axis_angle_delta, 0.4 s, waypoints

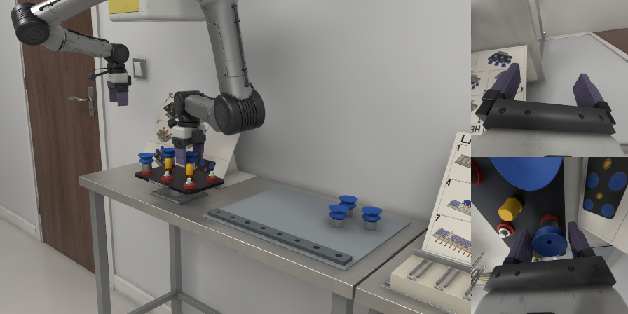R 108 28 105, 0 0 -100, 95 32 0, 62. L 24 475 231, 0 0 -100, 0 100 0, 94. Base. Camera -477 -1253 489, 49 83 -26, 86 -50 1

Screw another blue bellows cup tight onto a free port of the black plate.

right position: 0.1 0.0 0.0; rotation: 0.01 0.00 1.00 39.1; gripper: 2.2
left position: 0.0 0.0 0.0
base: 0.0 0.0 0.0
